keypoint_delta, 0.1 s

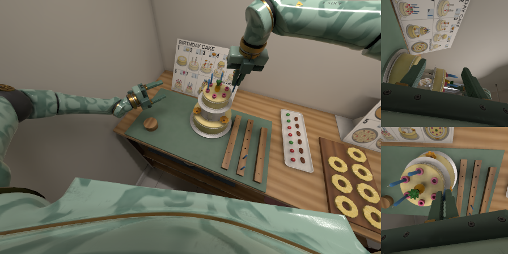R 175 316 406, 1 99 13, 99 1 -13, 6. L -138 419 478, 85 -1 53, -1 -100 0, 72. Base. Camera 614, 0 84 54, 100 0 0

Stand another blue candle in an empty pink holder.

R485489525495500502504501501 B500500500
